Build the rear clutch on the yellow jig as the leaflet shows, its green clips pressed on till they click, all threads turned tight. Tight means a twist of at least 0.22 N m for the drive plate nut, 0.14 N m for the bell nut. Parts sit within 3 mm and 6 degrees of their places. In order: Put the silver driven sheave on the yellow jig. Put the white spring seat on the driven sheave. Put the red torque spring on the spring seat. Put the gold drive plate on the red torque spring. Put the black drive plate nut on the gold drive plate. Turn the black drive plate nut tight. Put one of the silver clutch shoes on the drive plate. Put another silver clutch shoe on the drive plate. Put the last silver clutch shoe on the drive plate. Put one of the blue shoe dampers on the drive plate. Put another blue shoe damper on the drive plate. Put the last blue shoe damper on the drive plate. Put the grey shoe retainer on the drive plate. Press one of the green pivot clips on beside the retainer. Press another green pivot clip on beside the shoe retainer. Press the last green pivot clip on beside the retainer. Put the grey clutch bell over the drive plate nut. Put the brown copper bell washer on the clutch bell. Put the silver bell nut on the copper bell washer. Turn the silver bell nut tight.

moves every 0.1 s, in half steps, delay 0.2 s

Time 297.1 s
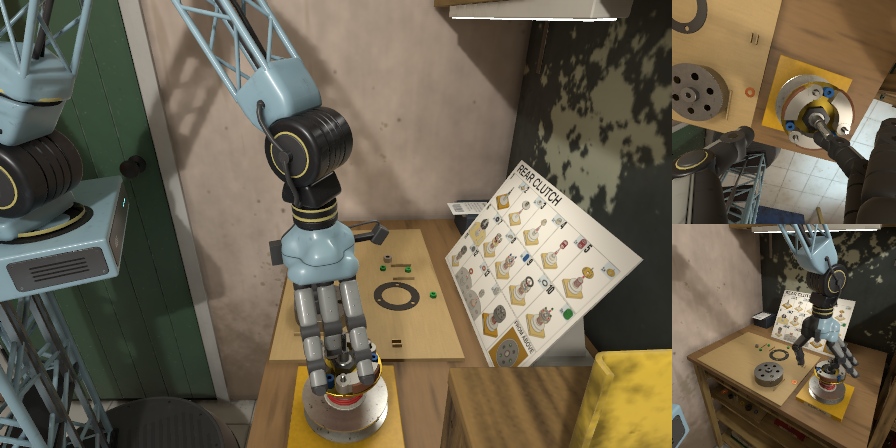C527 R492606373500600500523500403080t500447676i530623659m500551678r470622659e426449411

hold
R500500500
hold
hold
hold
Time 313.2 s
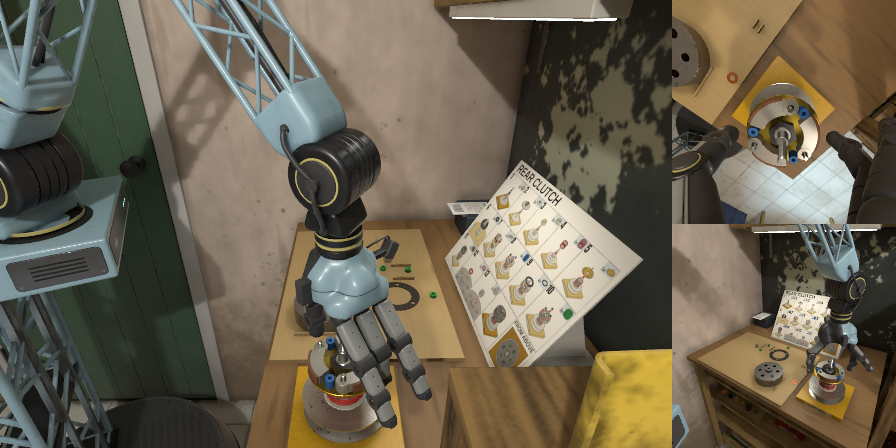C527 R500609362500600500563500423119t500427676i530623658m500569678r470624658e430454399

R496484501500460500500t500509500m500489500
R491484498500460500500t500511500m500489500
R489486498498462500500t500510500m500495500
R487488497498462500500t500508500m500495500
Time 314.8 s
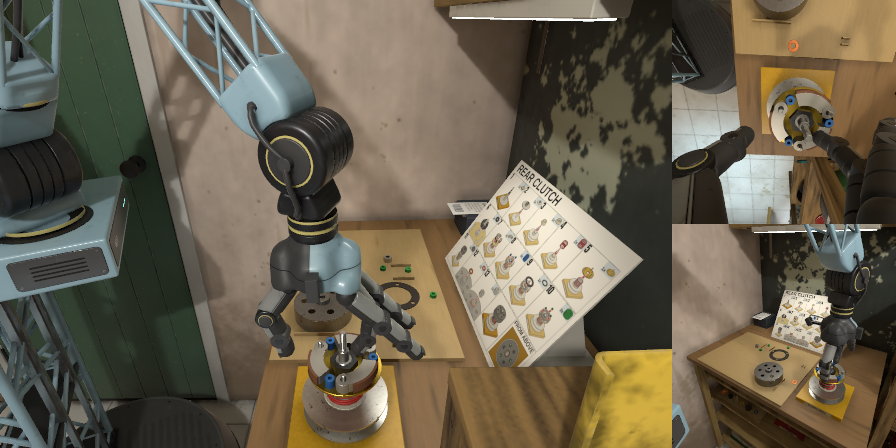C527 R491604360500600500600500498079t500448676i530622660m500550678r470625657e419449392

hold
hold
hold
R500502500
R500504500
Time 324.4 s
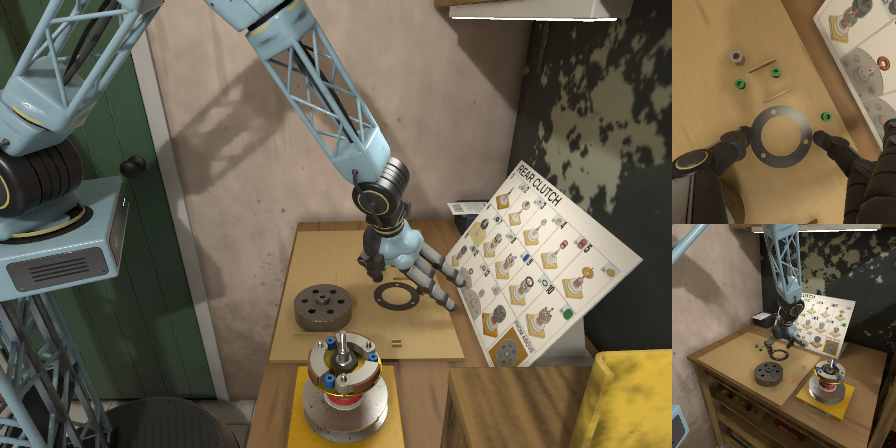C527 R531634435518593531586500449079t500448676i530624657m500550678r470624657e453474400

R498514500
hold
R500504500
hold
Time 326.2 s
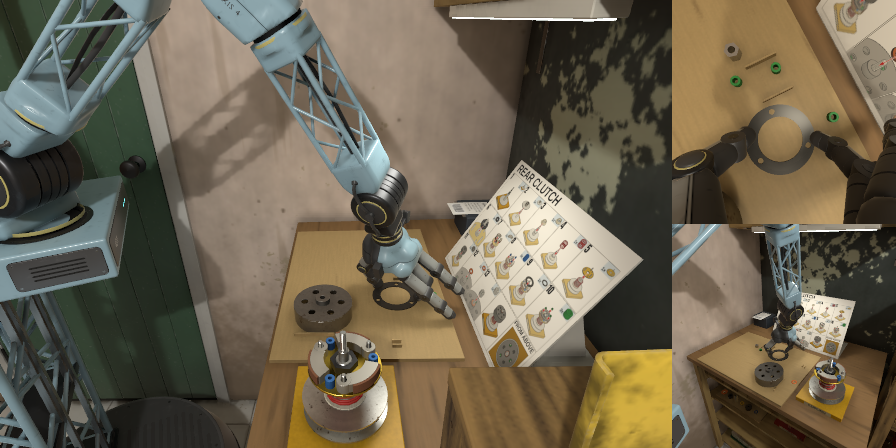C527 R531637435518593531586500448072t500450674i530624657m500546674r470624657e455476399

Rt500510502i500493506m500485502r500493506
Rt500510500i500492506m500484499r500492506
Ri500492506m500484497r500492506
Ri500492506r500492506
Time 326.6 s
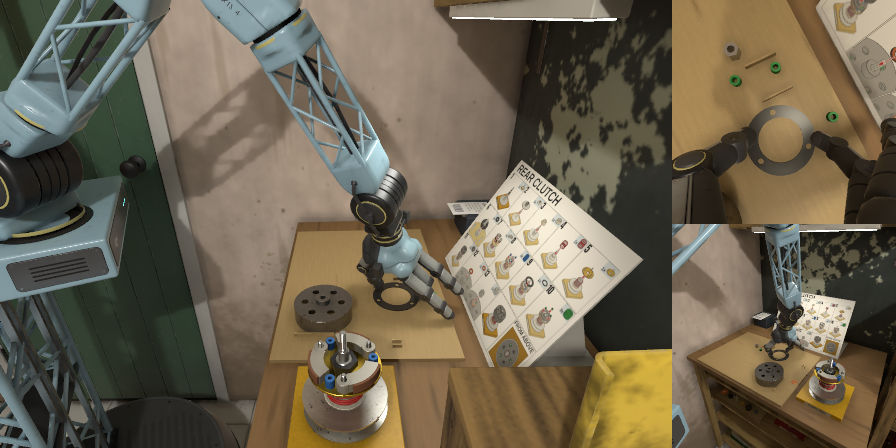C527 R531637435519593531586500449071t500451674i530618662m500546676r470618662e455476399

Ri500492505r500492505
Rt500511498i500492505r500492505
Ri500492505r500492505
Ri500492505r500492505
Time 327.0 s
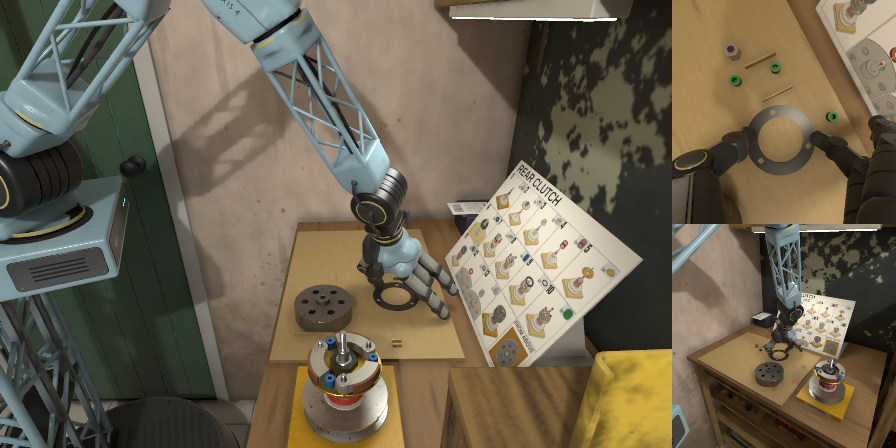C527 R531637435519593531586500449071t500451674i530610668m500546676r470609668e455476399

Ri500492504r500492505
Ri500491504r500492504
hold
hold
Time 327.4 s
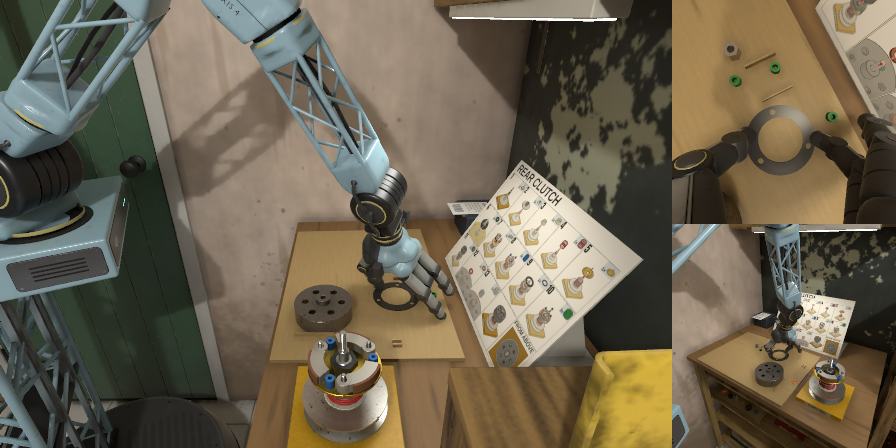C527 R531637435519593530586499449071t500451674i530600673m500546676r470604672e455476400

Ri500498501r500493503
hold
hold
hold
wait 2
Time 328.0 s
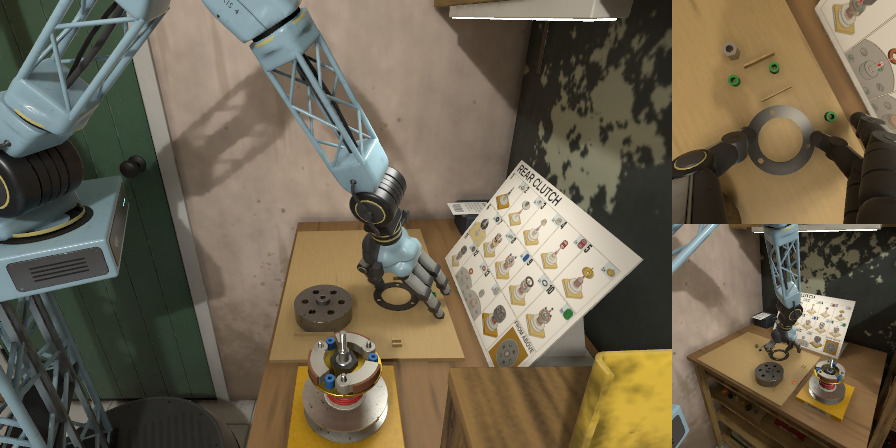C527 R531637435520593530586498449071t500451674i530594676m500546676r470600674e455475400

hold
hold
hold
hold
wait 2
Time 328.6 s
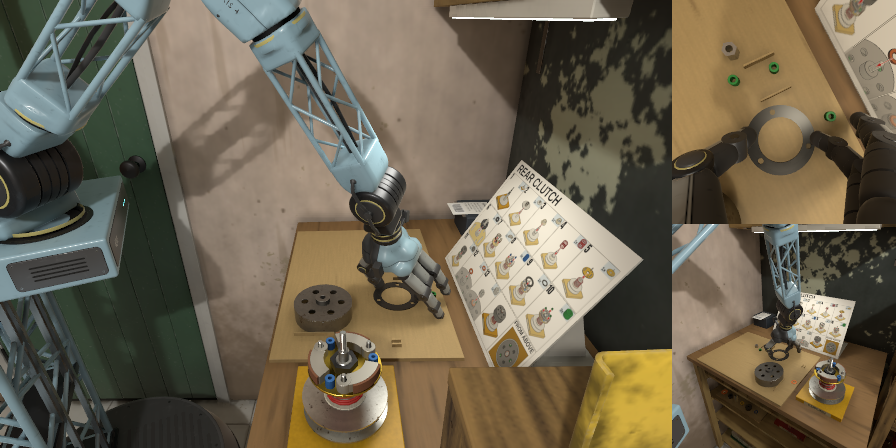C527 R531637435520593530586498449071t500451674i530594676m500546676r470600674e454475400

hold
hold
hold
hold
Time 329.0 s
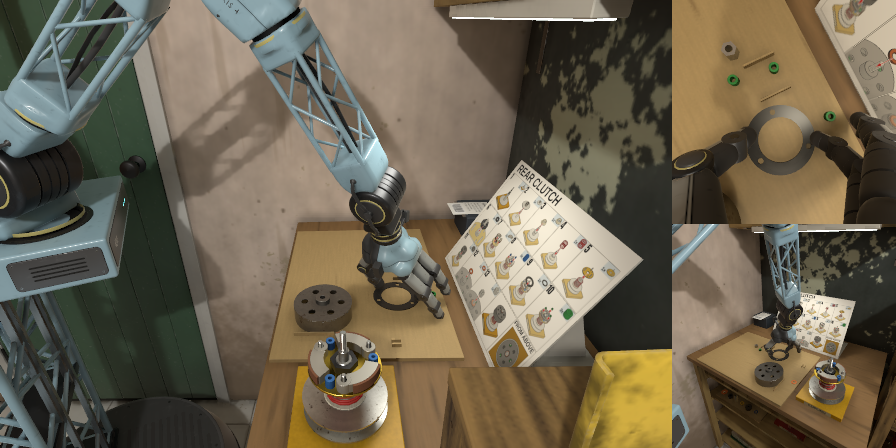C527 R531637435520593530586498449071t500451674i530594676m500546676r470599674e454475400

hold
hold
hold
hold
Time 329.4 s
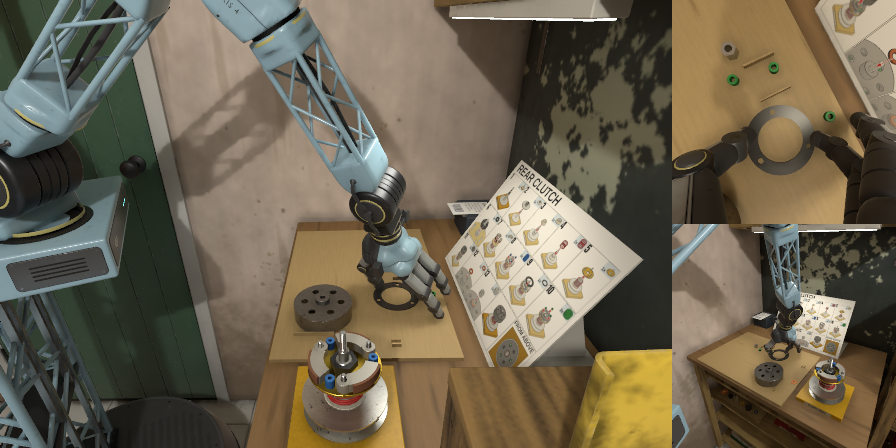C527 R531637435520593530586498449071t500451674i530594676m500546676r470599674e454475400

hold
hold
hold
hold
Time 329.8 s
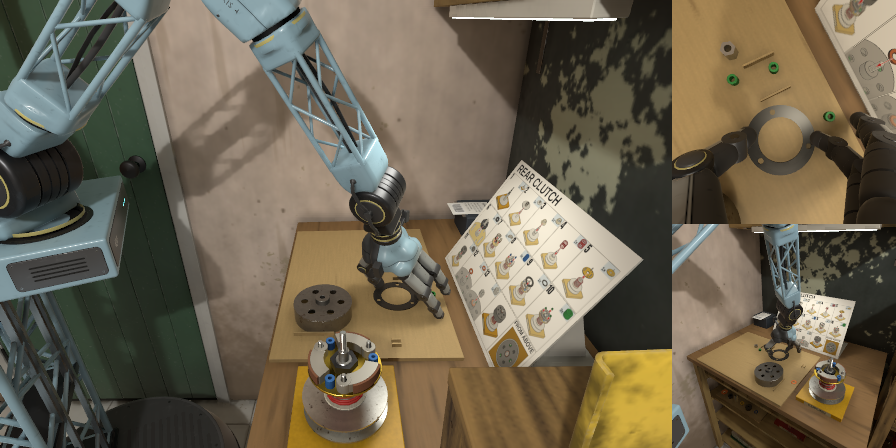C527 R531637435520593530586498449071t500451674i530594676m500546676r470599674e454475400

hold
hold
hold
hold
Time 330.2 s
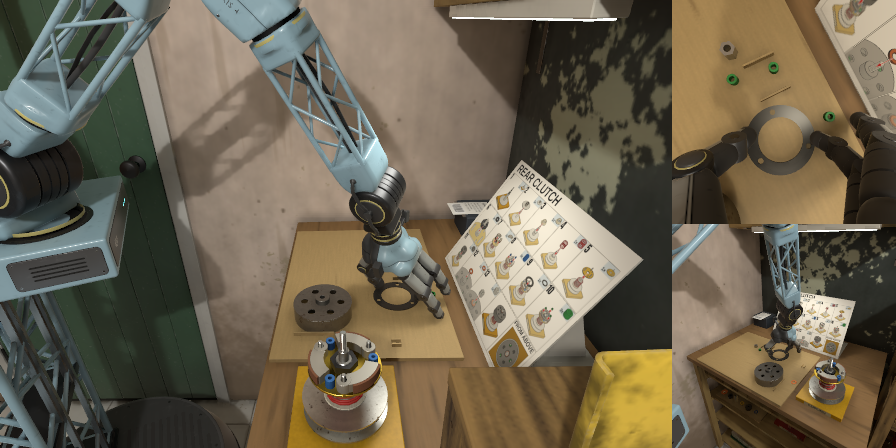C527 R531637435520593530586498449071t500451674i530594676m500546676r470599674e454475400

hold
hold
hold
hold
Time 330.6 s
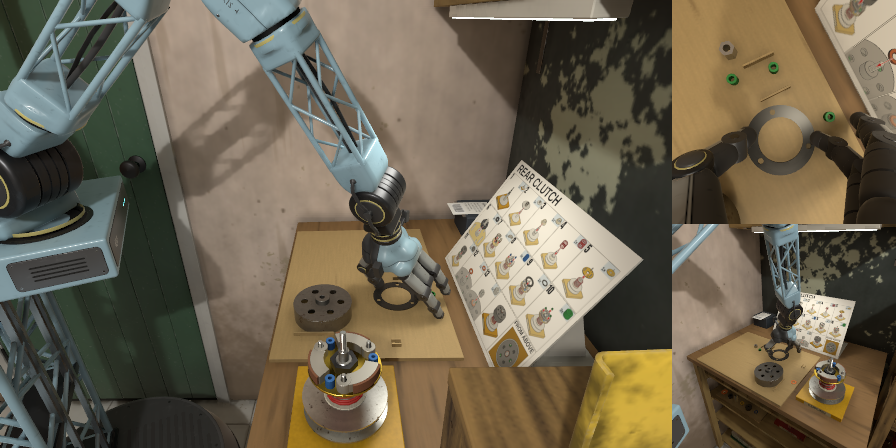C527 R531637435520593530586498449071t500451674i530594676m500546676r470599674e454475400

hold
hold
hold
hold
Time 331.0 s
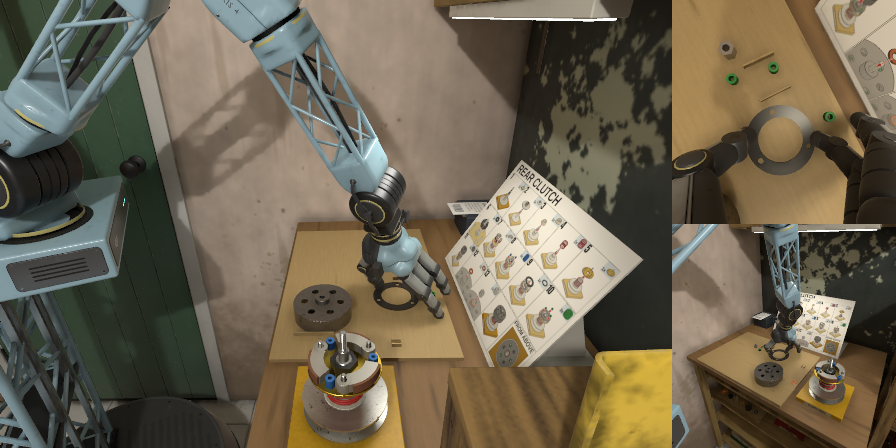C527 R531637435520593530586498449071t500451674i530594676m500546676r470599674e454475400

hold
hold
hold
hold
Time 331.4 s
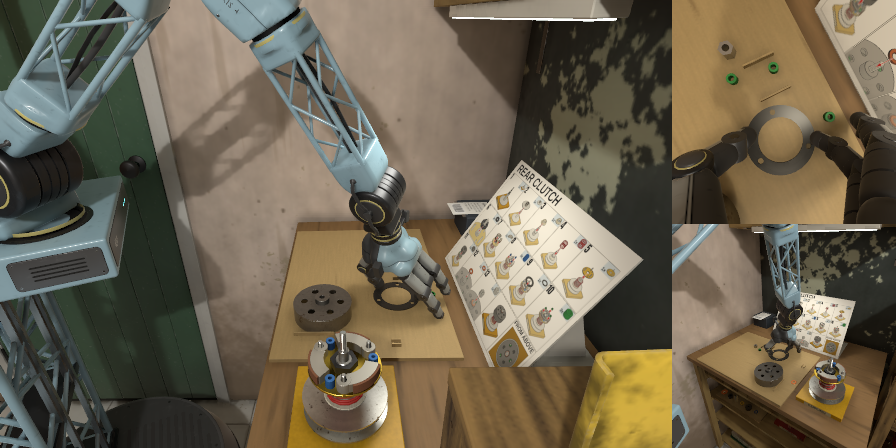C527 R531637435520593530586498449071t500451674i530594676m500546676r470599674e454475400

R498490500
R498474500
R496450493502506502500
R492432481502514502500
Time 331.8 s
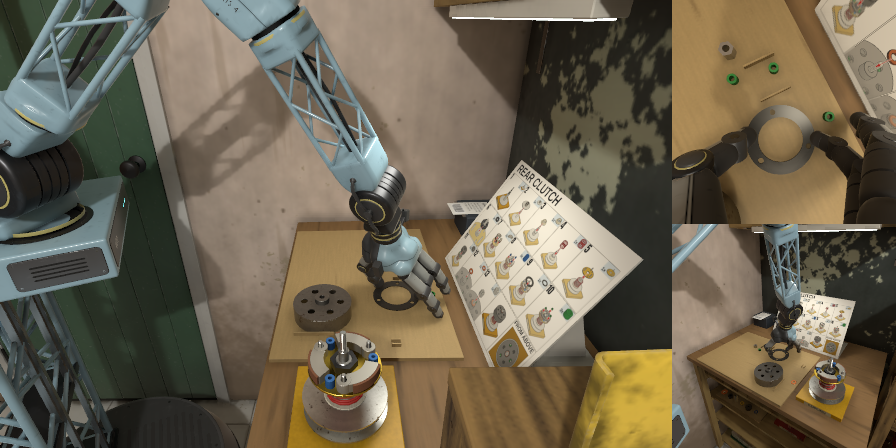C527 R531634435519593530586499448057t500457673i530594676m500537674r470596675e453474400

R483420459500522502500t500504499m500497499r500499501
R473422443500524500500t500494498i500530481m500511499r500529481
R480448455500518500500t500495496m500512500
Rt500497500i500521486m500505500r500521486
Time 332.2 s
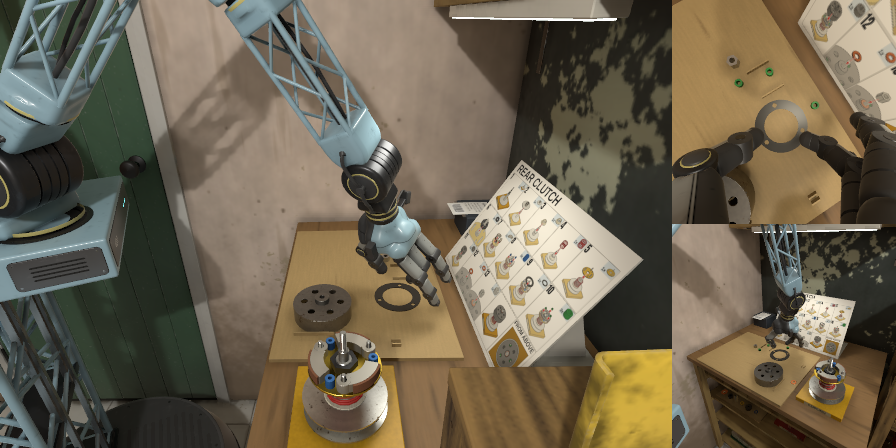C527 R528620428523593528578499438049t500461672i530601673m500533673r470602673e442463401

Rt500498497i500508494m500503497r500508494
Rt500499500m500500499
Rt500498500m500503500
R500496500t500500499m500499500
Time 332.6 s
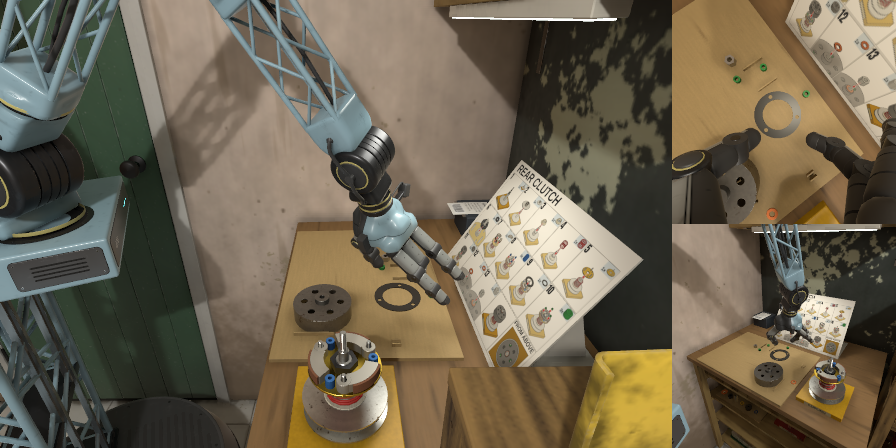C527 R527618426524593527576500435060t500457669i530625657m500540671r470625657e440461401

R501490504t500506498i500498502m500491497r500498502
R502484510500498500500t500501497i500500499m500500497r500500499
R510488524498496500500t500505498i500499501m500494499r500499501
R516504535498494500500t500505499m500494500
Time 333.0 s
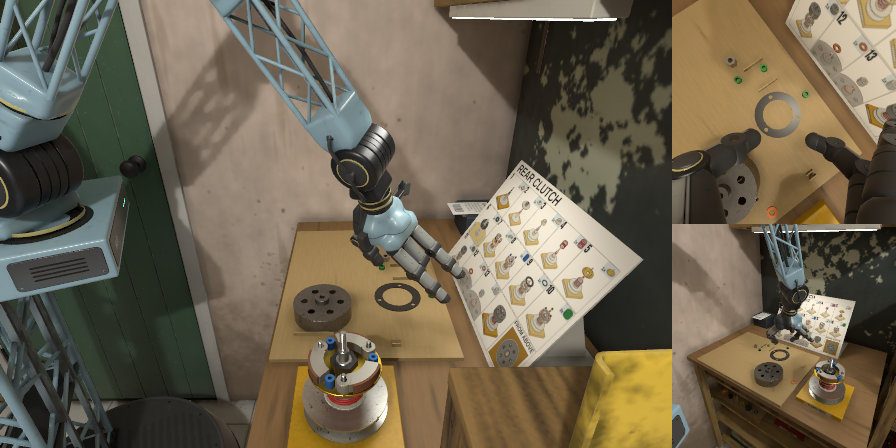C527 R527616426523593527576500435053t500460668i530623658m500536669r470623658e439460402

R517530539498492500500t500500503i500502498m500499503r500502498
R513548532498494500500t500490507m500511507
R509554521498494502500t500487508i500502498m500517508r500502498
R505550513498494500500t500490506i500504496r500504496
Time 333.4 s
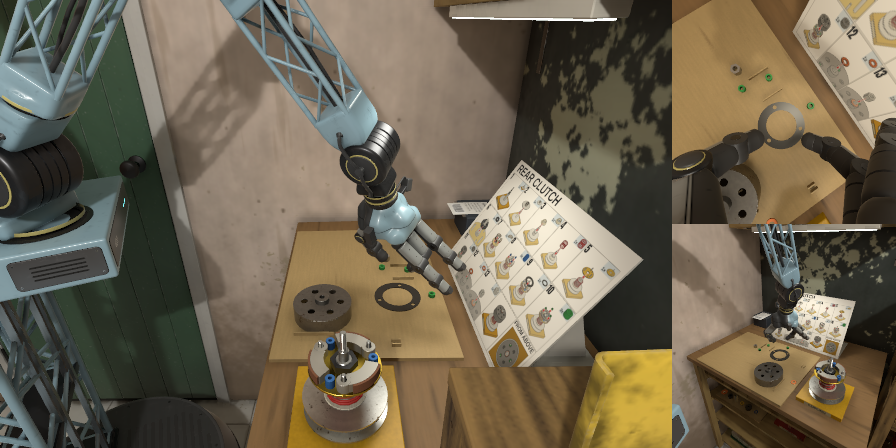C527 R530620433522594527579499439054t500459670i530622660m500537673r470622660e444463406

R503540505498496500500
R500532502498496500500
R500522502t500499500r500503497
R498516500
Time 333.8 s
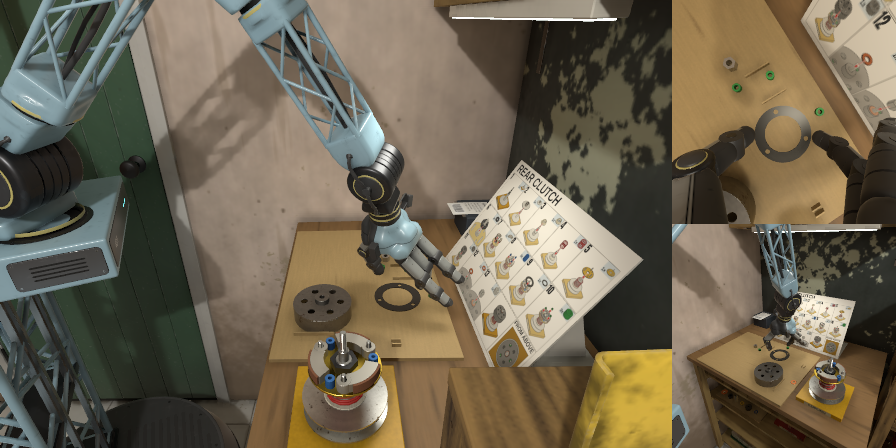C527 R531629435520594526581499442078t500448676i530622660m500549678r470621660e450469407

hold
hold
Rr500503497
hold
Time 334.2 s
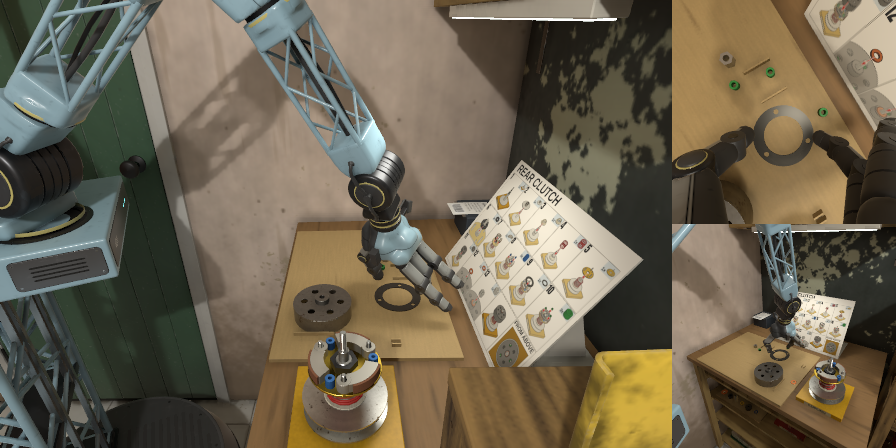C527 R530631435520594526582499442078t500448676i530622660m500549678r470620661e451470406

hold
R503510497r500503497
R505522495
R505528495r500503497
R502524498r500506494
R500518500
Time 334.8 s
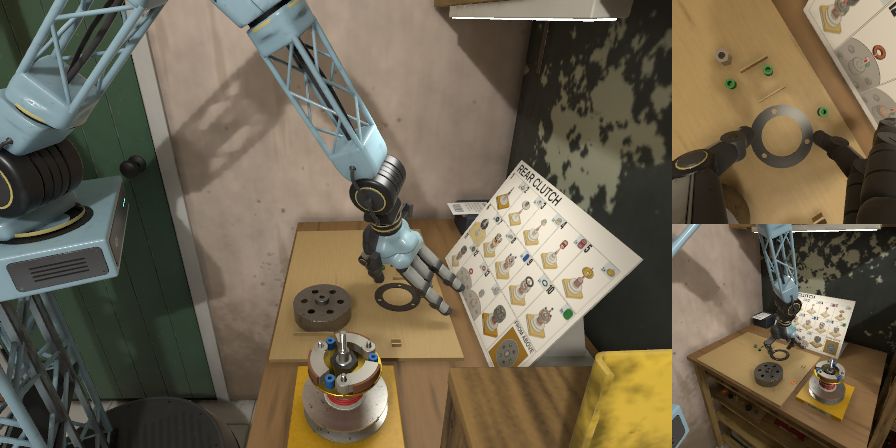C527 R531635434519595526582499442078t500448676i530622660m500549678r470618663e453473405

R500514502
hold
hold
hold
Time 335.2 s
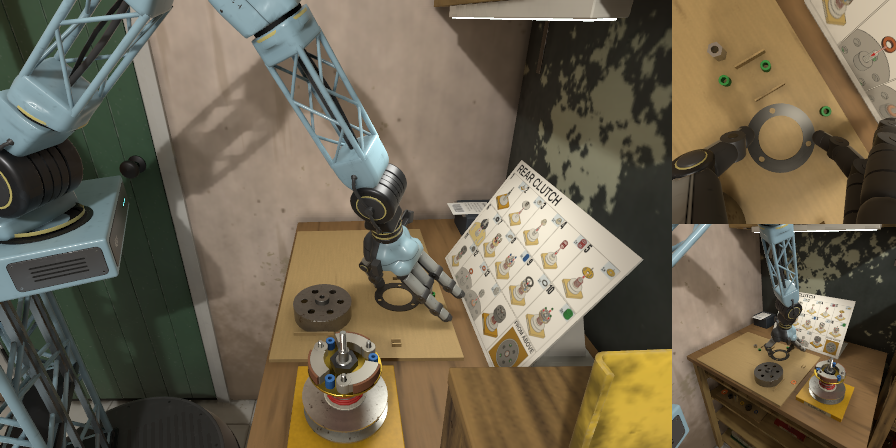C527 R531637434519594527582500442078t500448676i530622660m500549678r470619662e455475404

hold
Rm500501500
hold
hold
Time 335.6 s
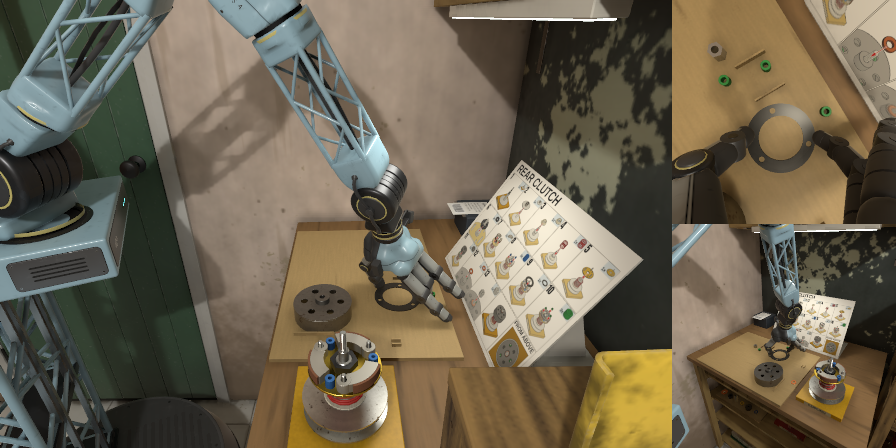C527 R531637434519594527582500442078t500448676i530622660m500550678r470619662e455475404

hold
hold
R498506500t500499501m500501500
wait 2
Rt500502500i500503497m500498500
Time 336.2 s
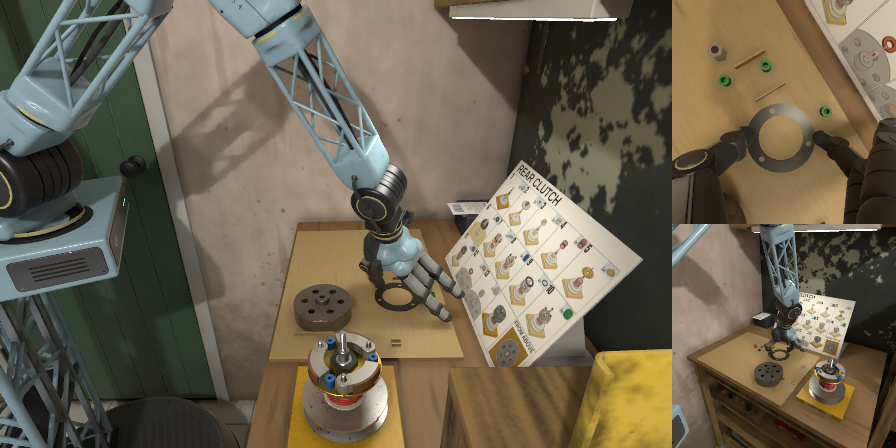C527 R531637434519594527582500442079t500448676i530622660m500550678r470619662e455475404

R500508502t500505498m500495498
hold
Rt500505497m500495496
Rt500508493m500499500
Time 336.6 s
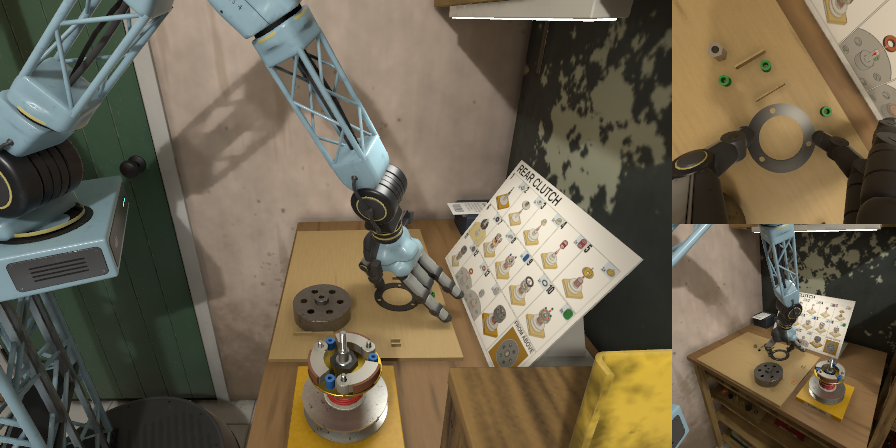C527 R531637434519594527582500442074t500449675i530621660m500546676r470619662e455475404

Rt500505500m500497500
R500502500t500506501i500502498m500491499r500504497
Rt500508502i500497502m500485498r500499501
Ri500493505r500495504
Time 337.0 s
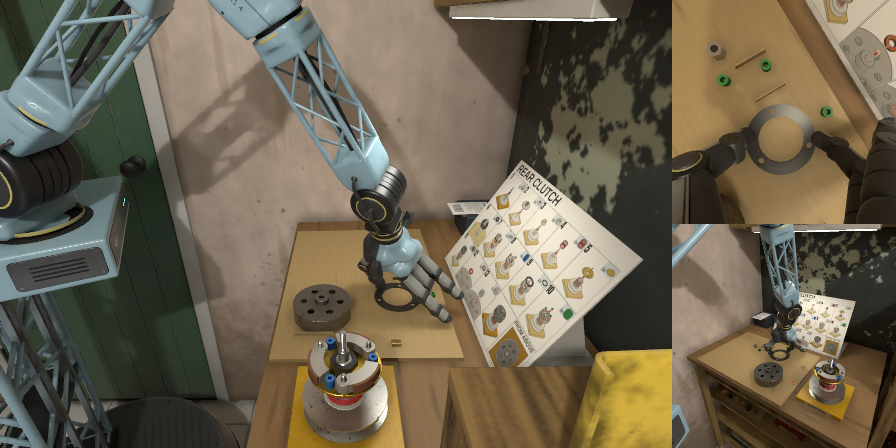C527 R531637434519594526582499442072t500451673i530620661m500547676r470619662e455475404

Rt500509499i500493505r500491507
Ri500496503r500492506
Rr500494504
Ri500501499m500487498r500496503
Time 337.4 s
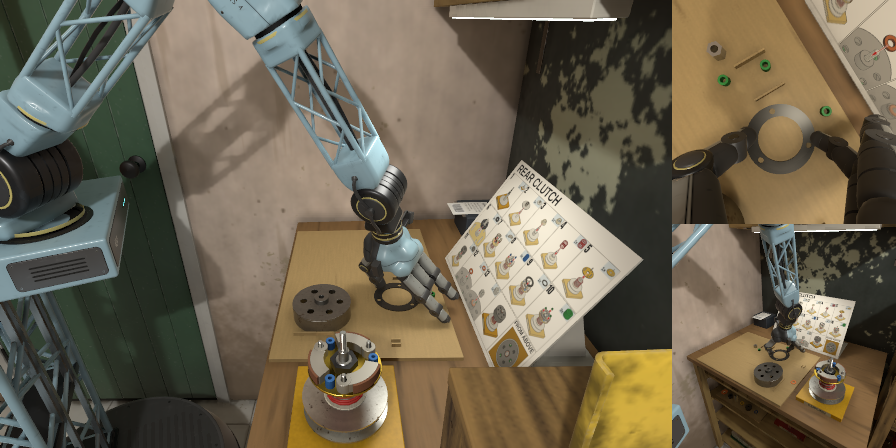C527 R531637434519594527582500442072t500451674i530607671m500546676r470613667e455475404

Rr500496503
hold
Ri500503498m500486497r500499501
hold
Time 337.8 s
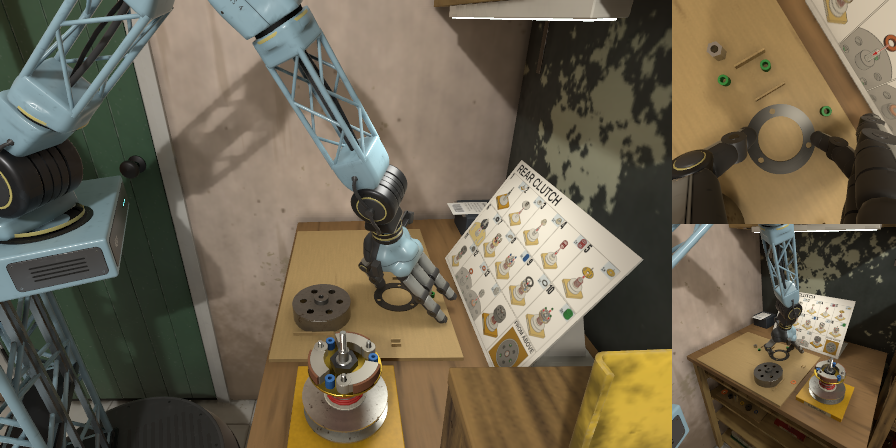C527 R531637434519594527582500442072t500451674i530604673m500546676r470608670e455475404

hold
R500492500
R498478498498502498500
R493456489500508498500
R486438476500516498500
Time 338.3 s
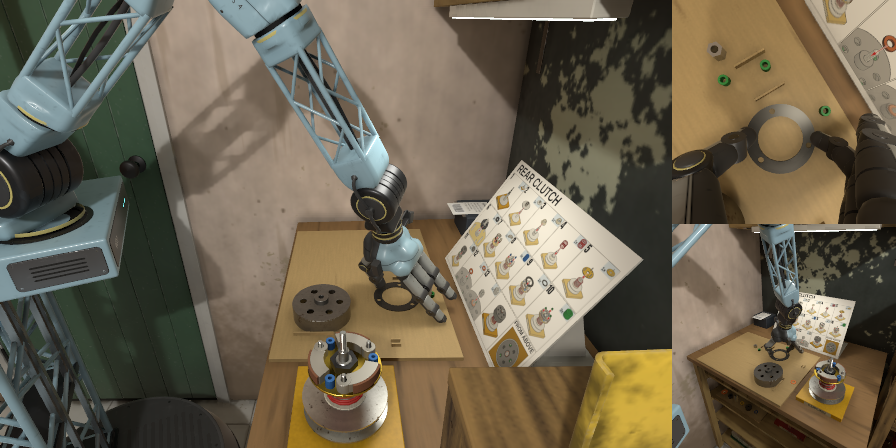C527 R531636434519595526581499442071t500451674i530605672m500546676r470607671e454473405

R479424453500522500500
R474420438500524500500t500505499i500503498m500497499r500501499
R470424429500524500500t500496498i500520485m500509499r500518486
R478454450500516502500t500497496m500510500
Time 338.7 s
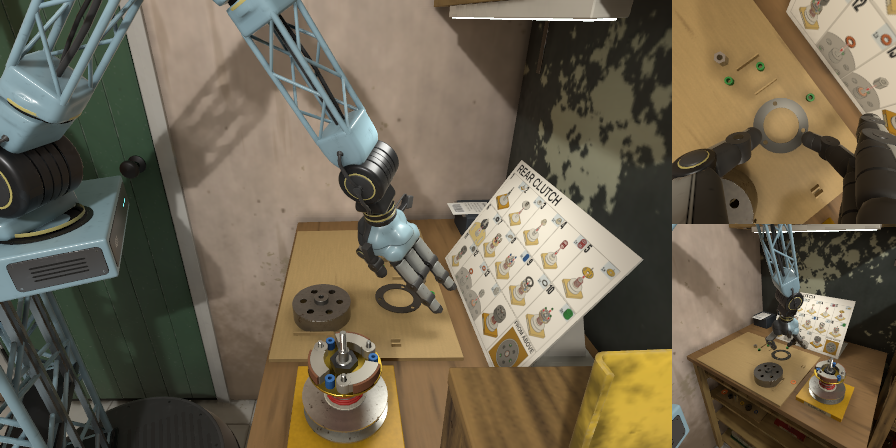C527 R528622426524594523573499431050t500460672i530605672m500533673r470606672e442462406

R491482479t500498500i500515488m500503500r500515488
Rt500499497i500507494m500501497r500507494
Rt500499500m500499500r500502498
Rt500498499i500503497m500503500
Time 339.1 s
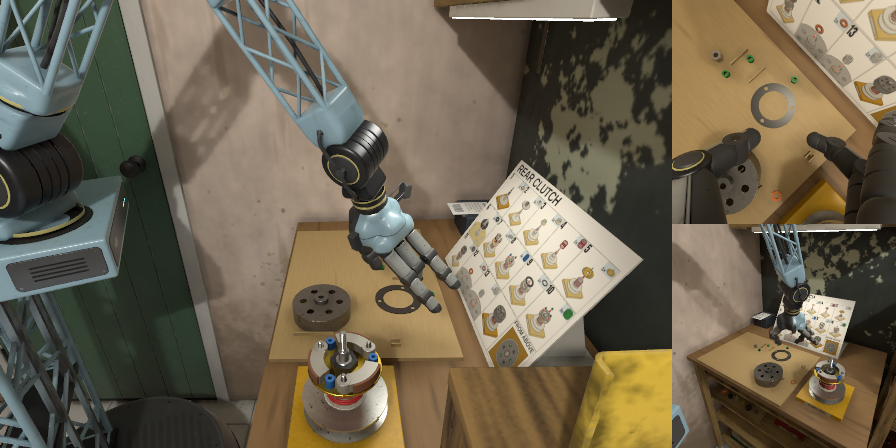C527 R525616420525594522567499426059t500457670i530622660m500539672r470623658e437458405

R500496500t500500499m500500499
R503488503500496500500t500506498i500499501m500491497r500497502
R505480511500492500500t500500499i500501499m500501500r500499501
R515486529500486500500t500499499i500504496m500503500r500502499
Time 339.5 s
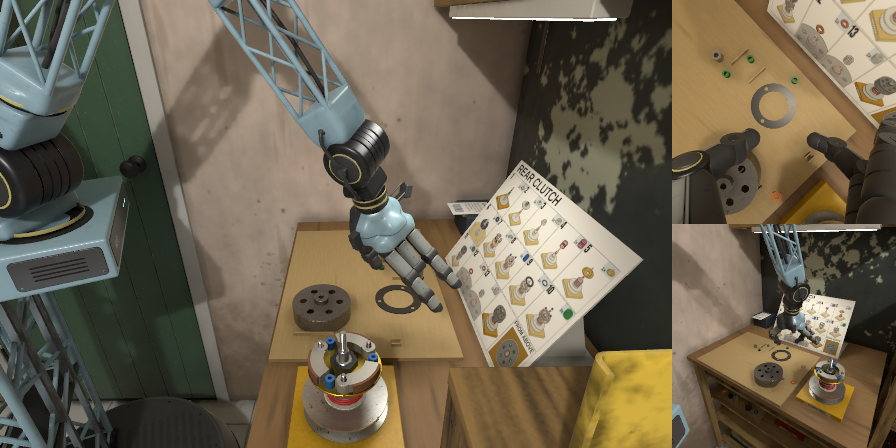C527 R525614420524595522568499427057t500458669i530622660m500538670r470623658e436457406

R524504544502480500500t500495504i500503497m500508504
R527534547502476500500t500492508i500504496m500508507
R522556542502474500500t500492507m500509507
R517564531502474498500t500494504
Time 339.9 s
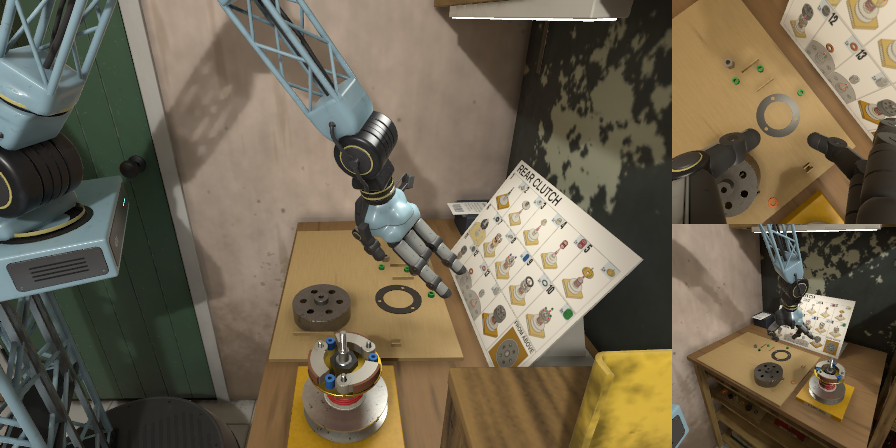C527 R529615427521594525577500436067t500454672i530622660m500545674r470624658e440460406

R513560522502478498500r500502498
R507550511500482498500
R504538507500488500500
R501526504500492500500
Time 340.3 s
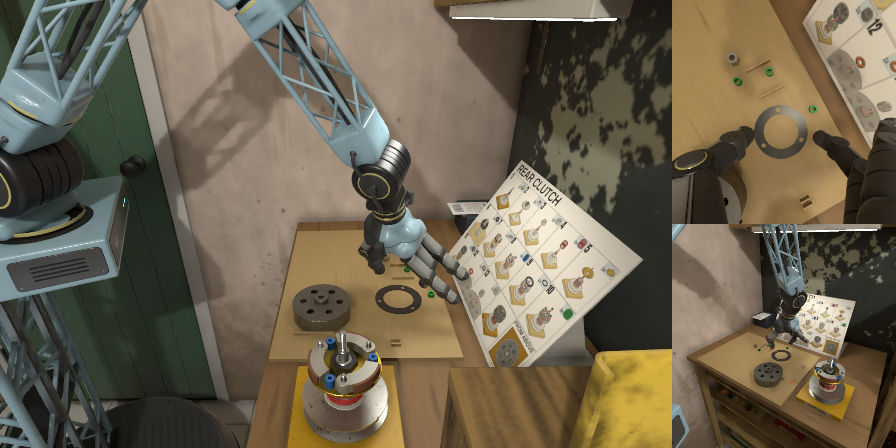C527 R531627432518594529586500449079t500448676i530622660m500550678r470623659e450469403

R500516500
hold
hold
hold
